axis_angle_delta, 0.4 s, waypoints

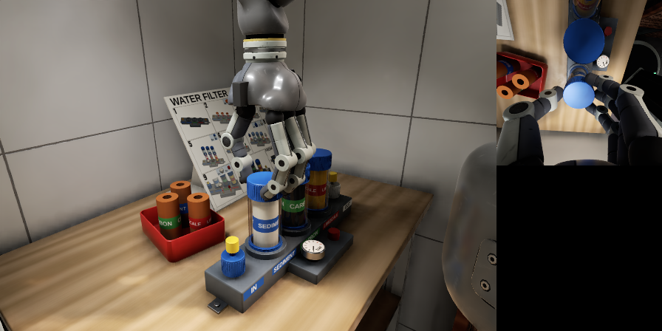R 475 145 894, 0 0 -100, -83 -56 0, 55, tips 0 -40 175, 30 19 178, 0 38 178, -30 23 178. Camera 41 310 1081, 90 -28 -34, -31 -95 -3

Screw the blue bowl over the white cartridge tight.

position: -0.1 0.2 2.0; rotation: -0.01 -0.01 1.00 17.5; gripper: 7.3; thumb: 0.0 -0.7 0.0; index: 0.0 2.9 0.0; middle: 0.0 1.0 0.0; ring: 0.0 2.0 -0.1
